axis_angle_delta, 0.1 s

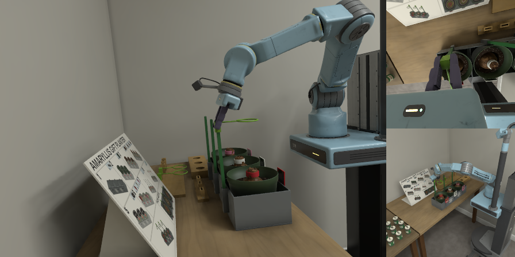R 579 327 283, 44 0 -90, 2 -100 2, 15. Base. Camera 684 1058 369, -5 -99 -12, -99 6 -9

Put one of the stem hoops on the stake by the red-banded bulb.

position: -0.1 0.0 0.0; rotation: 0.65 -0.76 0.08 0.1; gripper: 0.0
base: 0.0 0.0 0.0
